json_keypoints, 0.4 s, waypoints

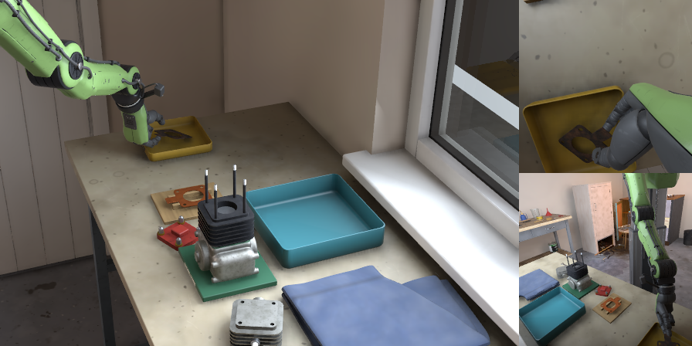R 654 -230 52, 87 -14 -47, -46 11 -88, 13, tips 15 27 125, 15 68 125, 7 43 72, -10 40 66. Base. Camera -1041 -982 1039, 82 24 -52, 29 -96 1
{"arm": {"points": [549.2, -213.2, 108.3, 661.4, -231.9, 66.6, 646.3, -228.4, 37.5], "thumb": [15.0, 27.1, 124.6], "index": [14.9, 67.6, 125.5], "middle": [6.5, 42.6, 72.2], "ring": [-10.1, 40.4, 66.0]}, "base": [0.0, 0.0, 0.000]}

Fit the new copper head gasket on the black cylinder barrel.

{"arm": {"points": [543.9, -208.4, 125.0, 654.7, -227.4, 77.4, 630.5, -222.3, 40.1], "thumb": [15.0, 19.1, 124.6], "index": [14.9, 74.6, 125.5], "middle": [6.5, 43.6, 74.2], "ring": [-10.1, 40.6, 66.3]}}
